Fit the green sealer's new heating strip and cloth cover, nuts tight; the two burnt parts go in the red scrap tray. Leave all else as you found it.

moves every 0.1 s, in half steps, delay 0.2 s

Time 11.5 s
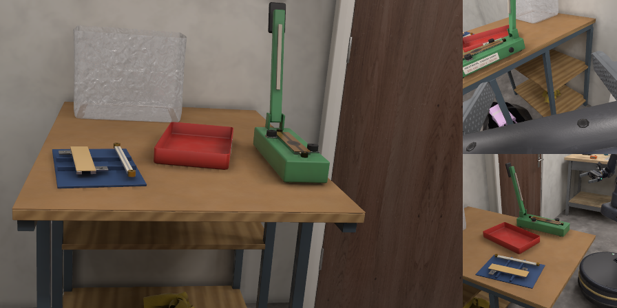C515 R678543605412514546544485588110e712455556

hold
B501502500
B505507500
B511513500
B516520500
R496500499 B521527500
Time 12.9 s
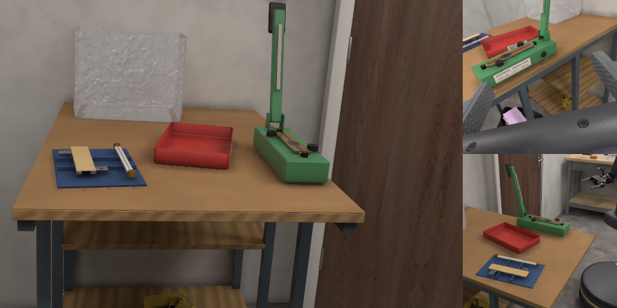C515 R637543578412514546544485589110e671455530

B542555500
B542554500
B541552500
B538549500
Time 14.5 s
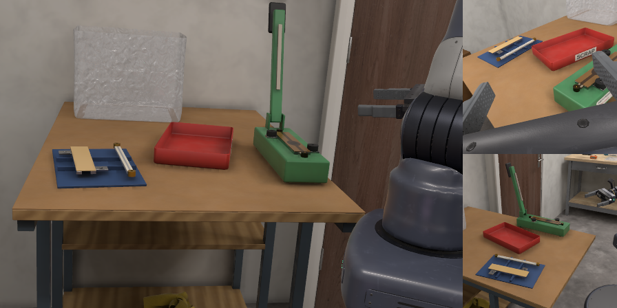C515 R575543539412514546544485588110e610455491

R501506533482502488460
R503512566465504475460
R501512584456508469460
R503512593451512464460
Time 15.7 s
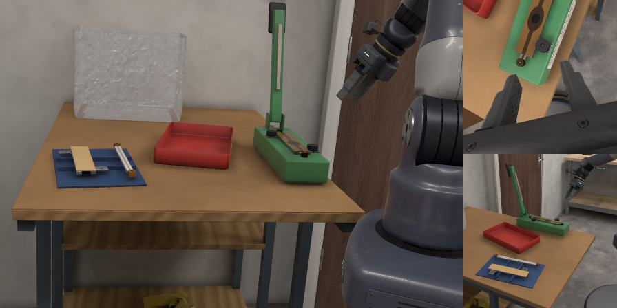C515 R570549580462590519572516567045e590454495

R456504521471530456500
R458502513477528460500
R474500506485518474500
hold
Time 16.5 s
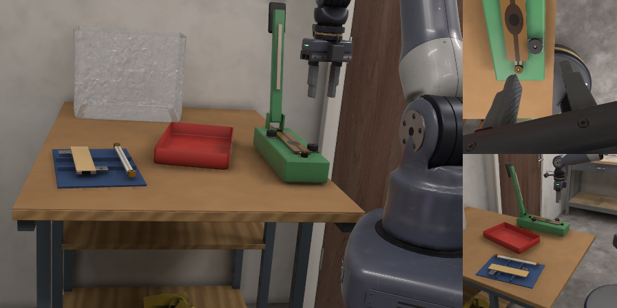C515 R559550585500600500589500545045e579460509

R499530498500498500491
R495562495
R493580496
R493582496500498500500
R495580495
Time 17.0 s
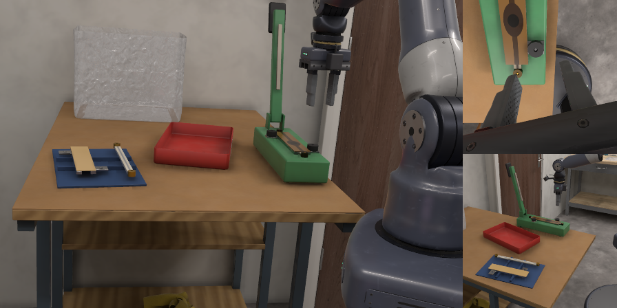C515 R559562584500600500589500546045e578462512

R497570495
R499556498
R498538500
R500520498
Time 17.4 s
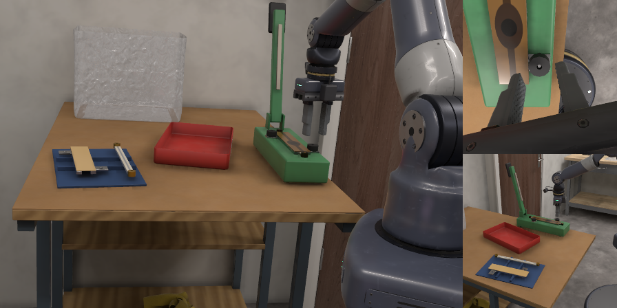C515 R558576584500600499588500547036e575467519

R500506498
hold
hold
hold
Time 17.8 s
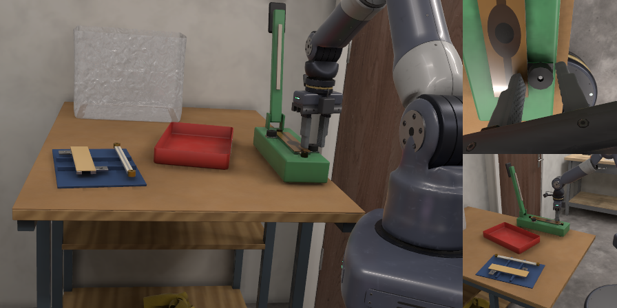C515 R558580584500600500588500547036e575468520

hold
R500496498
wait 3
R502500499500500500464
hold
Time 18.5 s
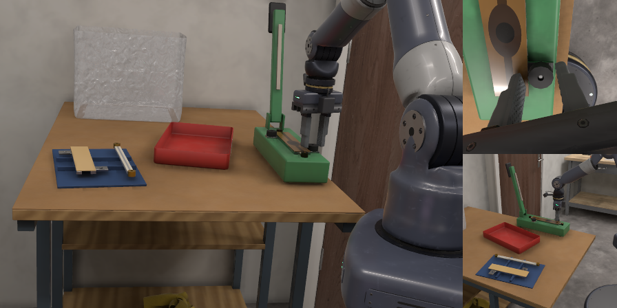C515 R558580584500600500588500547036e575468520

hold
hold
hold
hold
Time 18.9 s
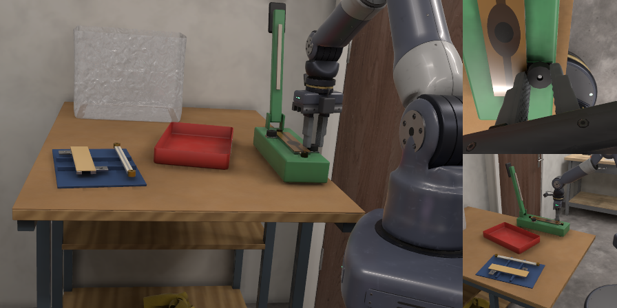C515 R558580584500600500588500547025e575468520

R500500498500472500500
R500500498500424500500
R500500498500392500500
R500498498500384500500
R500498498500384500500
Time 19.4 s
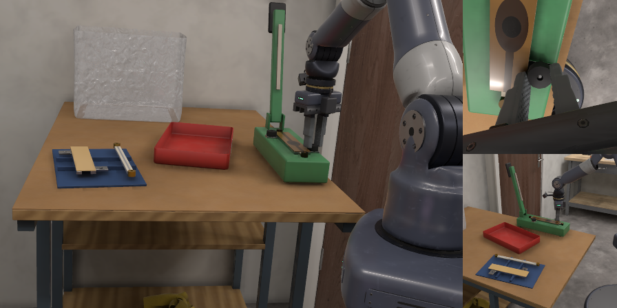C515 R558580584500600500556500583024e575468520

R500498498500380500500
R500498498498380500500
R500498498498382500500
R500498498498382500500
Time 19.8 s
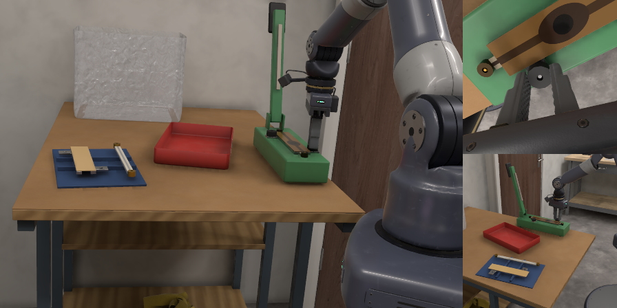C515 R558580584500600500471500596024e575468520

R500498498498382500500
R500498500499382498500
R500498500499380498500
R500498500500382500500
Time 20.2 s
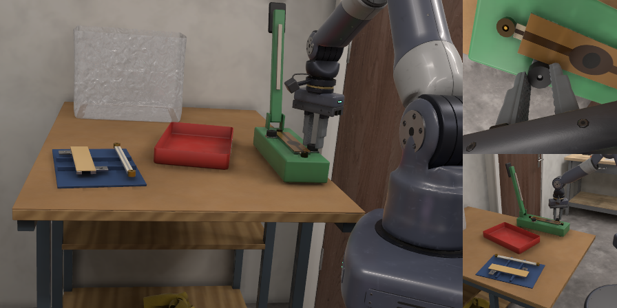C515 R558580583500600500412500547024e575468520

R500498500500382500500
R500500500500382500500
R500500500500382498500
R500500500500380498500
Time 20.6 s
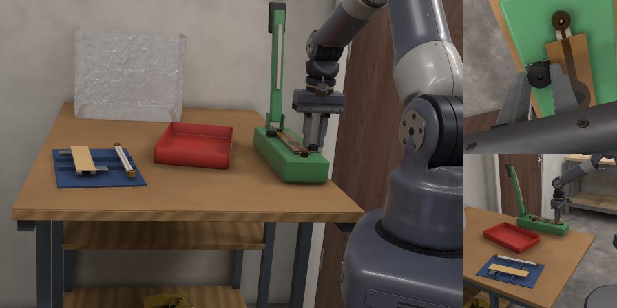C515 R558580584500600500408500461024e575468520

R500500500500382498500
R500500500500384498500
R500500500500384498500
R500498500500382500500
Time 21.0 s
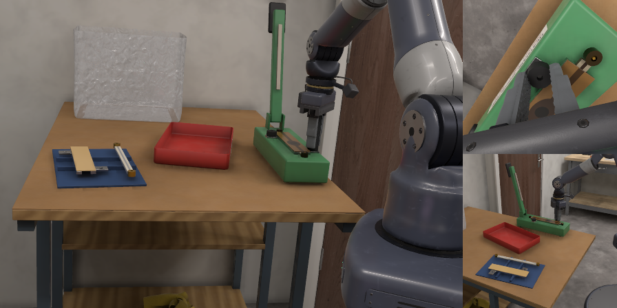C515 R558580584500600500474500403024e575468520

R500498498500384500500
R500498498500382500500
R500500498500382500500
R500500498500384500500
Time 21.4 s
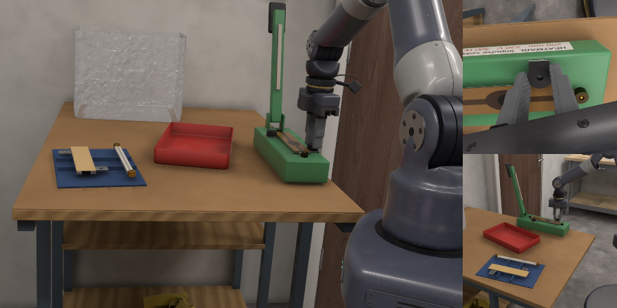C515 R558580584500600500568500427024e575468520

R500500498500384498500
R500500498500410498500
R500500498500456500500
hold
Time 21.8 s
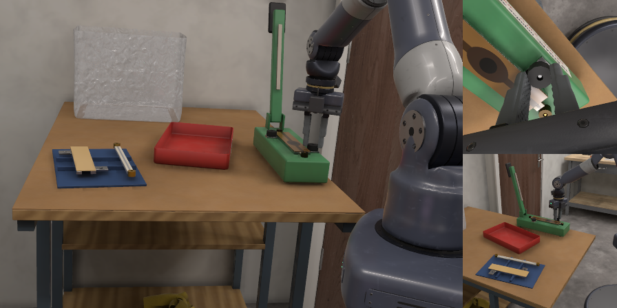C515 R558580584500600500600500493024e575468519

hold
R500500498498500500510
hold
hold
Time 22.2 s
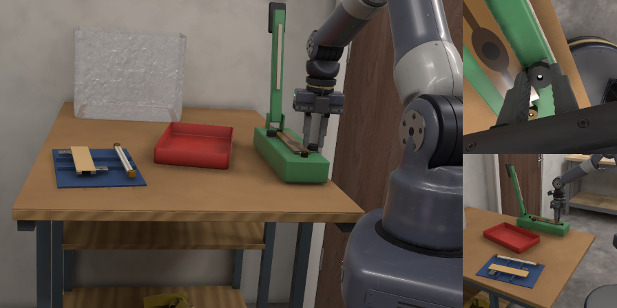C515 R558580584500600500600500504026e575468520

R500498500
R500498500500508500500
R500498500502550500500
R500500498502594500500
